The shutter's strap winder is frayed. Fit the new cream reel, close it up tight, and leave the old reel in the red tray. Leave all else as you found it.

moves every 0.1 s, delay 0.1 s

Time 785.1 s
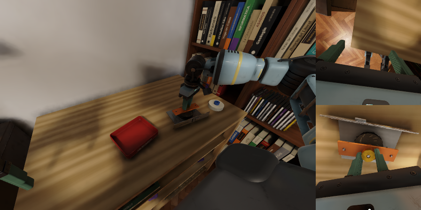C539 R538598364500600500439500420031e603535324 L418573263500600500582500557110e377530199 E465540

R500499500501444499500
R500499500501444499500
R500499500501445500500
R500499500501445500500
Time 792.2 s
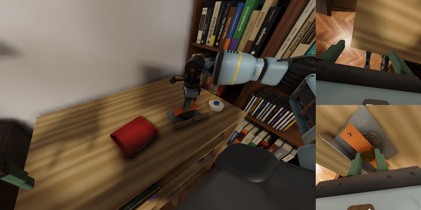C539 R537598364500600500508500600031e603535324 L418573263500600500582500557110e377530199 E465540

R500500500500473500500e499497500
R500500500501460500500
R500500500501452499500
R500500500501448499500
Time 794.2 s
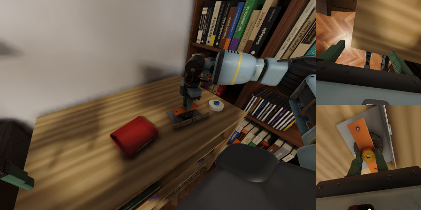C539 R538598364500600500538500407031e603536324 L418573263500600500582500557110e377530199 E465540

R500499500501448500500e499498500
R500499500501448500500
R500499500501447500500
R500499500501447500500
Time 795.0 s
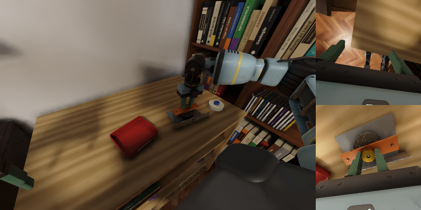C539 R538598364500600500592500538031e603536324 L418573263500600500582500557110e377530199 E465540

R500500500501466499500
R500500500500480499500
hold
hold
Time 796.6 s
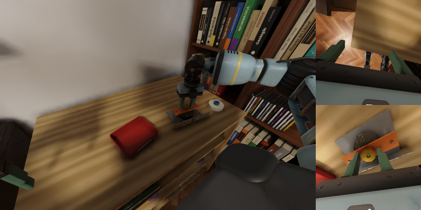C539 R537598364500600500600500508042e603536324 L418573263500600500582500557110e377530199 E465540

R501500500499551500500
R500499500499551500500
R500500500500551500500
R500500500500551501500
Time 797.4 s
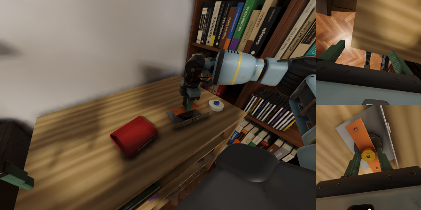C539 R538598364500600500511500401042e603536324 L418573263500600500582500557110e377530199 E465540

R500500500499551501500
R500500500500551500500
R500500500500551500500
R500500500500551500500e499497500
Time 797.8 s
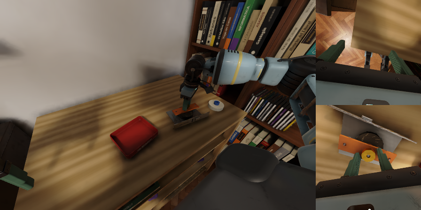C539 R538598364500600500439500421042e603535324 L418573263500600500582500557110e377530199 E465540

R500500500500551500500
R500500500500546501500
R500500500499539501500
R500500500499527500500
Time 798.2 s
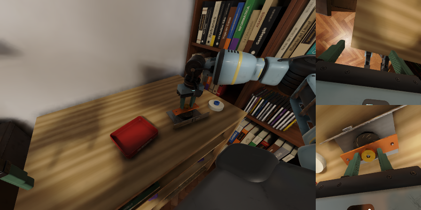C539 R538598364500600500402500480042e603535324 L418573263500600500582500557110e377530199 E465540

R500500500500512500500
R500500500
hold
hold
R500500500500500500460
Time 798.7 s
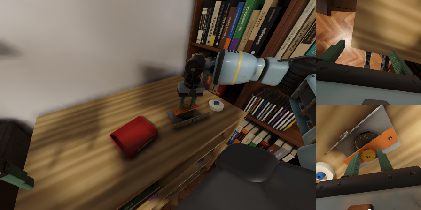C539 R538598364500600500400500497042e603535324 L418573263500600500582500557110e377530199 E465540

R500500500500500500460
R500500500500500500467
hold
R500500500500493500500
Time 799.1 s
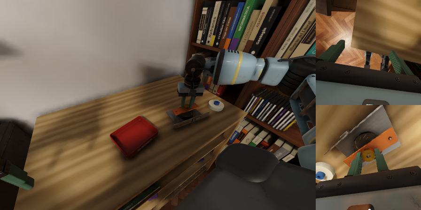C539 R538598364500600500400500497031e603535324 L418573263500600500582500557110e377530199 E465540

R500500500500480500500
R500500500500467499500e499497500
R500500500500457499500
R500500500500452500500
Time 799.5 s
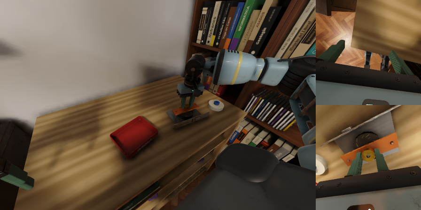C539 R538598364500600500405500470031e603535324 L418573263500600500582500557110e377530199 E465540

R500500500501450500500
R500500500501450499500e500500500
R500500500501450499500
R500500500501450499500
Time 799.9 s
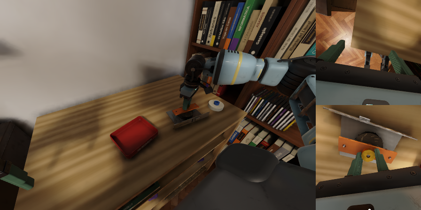C539 R537598364500600500449500414031e603536324 L418573263500600500582500557110e377530199 E465540

R500500500501449500500e499499500
R500500500501449500500
R500500500501449500500
R500500500501450499500
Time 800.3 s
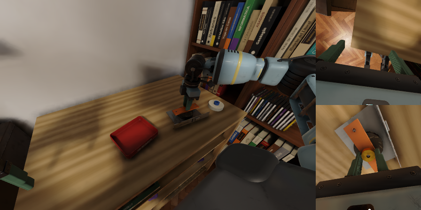C539 R538597364500600500522500403031e603535324 L418573263500600500582500557110e377530199 E465540

R500500500501450499500e500500500
R500500500501449500500
R500500500500449500500
R500500500500450500500e501499499
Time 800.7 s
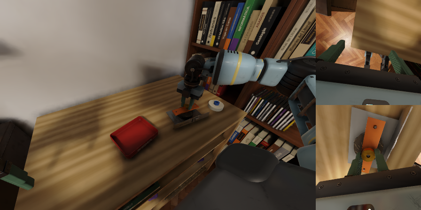C539 R538598364500600500583500444031e603536324 L418573263500600500582500557110e377530199 E465540

R500500500501450500500
R500500500501454500500
R500500500500461500500
R500499500500474500500
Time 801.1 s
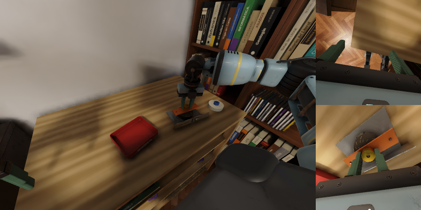C539 R538598364500600500599500514031e603537324 L418574263500600500582500557110e377531199 E465540

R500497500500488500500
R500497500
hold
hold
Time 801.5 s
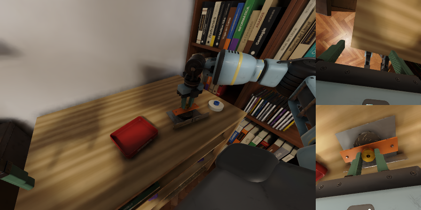C539 R538597364500600500593500538031e603537324 L418574263500600500582500557110e377531199 E465540

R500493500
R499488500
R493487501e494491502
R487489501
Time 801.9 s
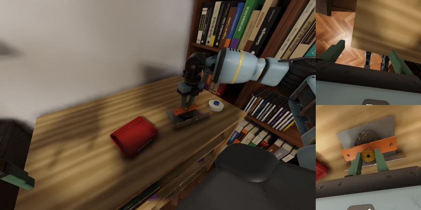C539 R537594364500600500593500537031e603536324 L418574263500600500582500557110e377531199 E465540

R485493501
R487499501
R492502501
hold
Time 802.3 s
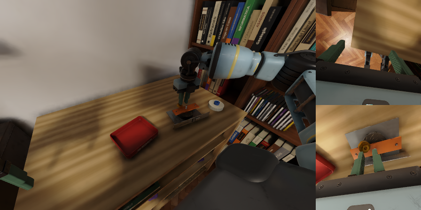C539 R532591365500600500593500537013e599533326 L418573263500600500582500557110e377530199 E465540

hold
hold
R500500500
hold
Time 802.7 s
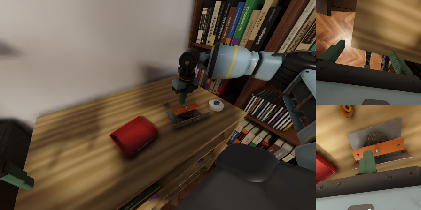C539 R531591365500600500593500537000e598533327 L418573263500600500582500557110e377530199 E465540

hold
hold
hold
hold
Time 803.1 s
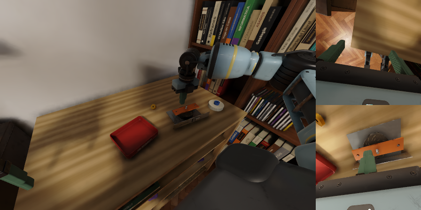C539 R531591365500600500593500537000e598533327 L418573263500600500582500557110e377530199 E465540

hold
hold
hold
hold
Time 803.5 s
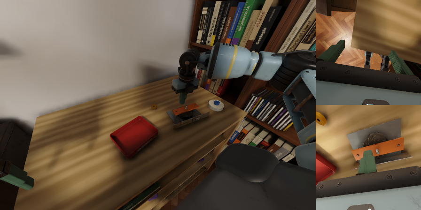C539 R531591365500600500593500537000e598533327 L418573263500600500582500557110e377530199 E465540

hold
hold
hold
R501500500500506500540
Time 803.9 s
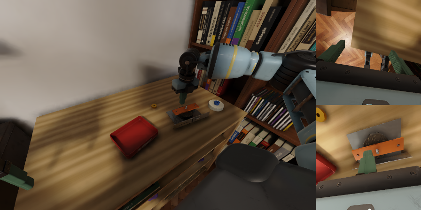C539 R531591365500600500593500537000e598533327 L418573263500600500582500557110e377530199 E465540

R502500500500514500540
R504500500500525500540
R505500499500535500531
R506500499499542500500
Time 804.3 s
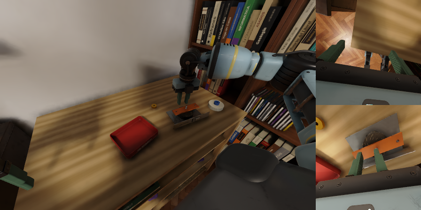C539 R532591365500600500599500517035e599533326 L418573263500600500582500557110e377530199 E465540

R506500499499545501500e505498497
R507501500500547500500
R507500499500547500500
R507501499500544500500
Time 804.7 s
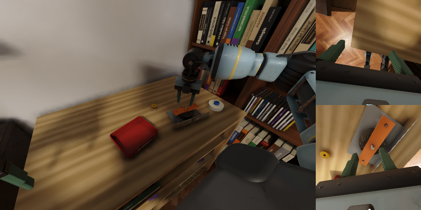C539 R535592365500600500588500453052e601533325 L418573263500600500582500557110e377530199 E465540

R506500500500540500500
R504500500500530500500
R502500500500519500500e502496498
R501500500500509500500
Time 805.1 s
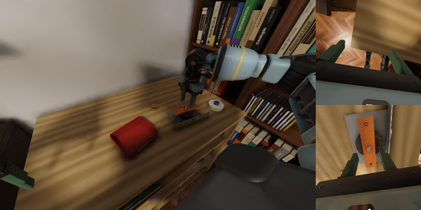C539 R537592364500600500548500412052e603534324 L418573263500600500582500557110e377530199 E465540

hold
hold
hold
R501506500
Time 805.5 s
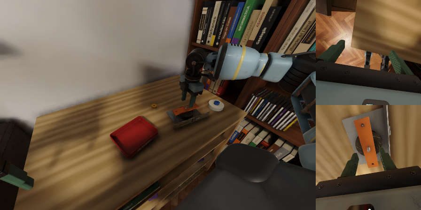C539 R537591364500600500541500409052e603533324 L418573263500600500582500557110e377530199 E465540

R501512500
R501517500
R500519500
R500516500
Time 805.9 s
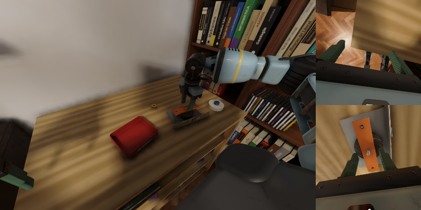C539 R538597364500600500541500409052e603534324 L418573263500600500582500557110e377530199 E465540

R499511500
hold
R500502500
R500500500500500501460
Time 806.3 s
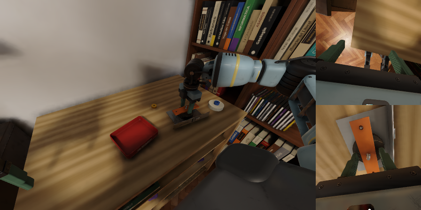C539 R538601364500600500541500409052e603536325 L418573263500600500582500557110e377530199 E465540

R501500500500500501460
R500500500500500500460
R500500500500500500464
hold
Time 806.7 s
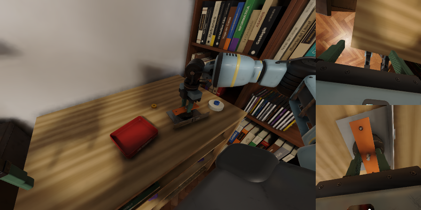C539 R538601364500600500541500409036e603536324 L418573263500600500582500557110e377530199 E465540

R500500500
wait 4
R500494500
R500487500
R500480500
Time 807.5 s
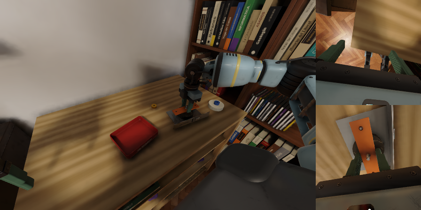C539 R538600364500600500541500409036e603536324 L418573263500600500582500557110e377530199 E465540

R500477502
R499484511
R498492520
R499498520
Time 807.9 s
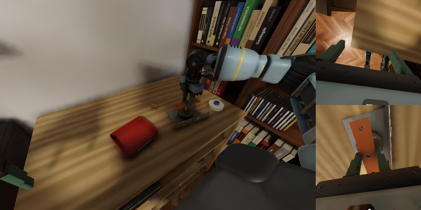C539 R537592366499600500541500409036e602534325 L418573263500600500582500557110e377530199 E465540

R499501515
R500501508
R500500503
hold
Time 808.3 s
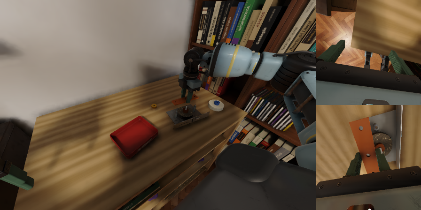C539 R537592373500600500541500409036e599534326 L418573263500600500582500557110e377530199 E465540

hold
R496500505
R491500512e486495506
R483500522e472493512
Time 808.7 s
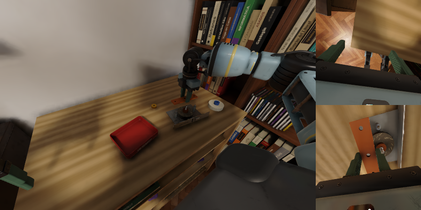C539 R536592374499600500541500409036e598534327 L418573263500600500582500557110e377530199 E465540

R477501530
R476510531
R480520527
R488530517
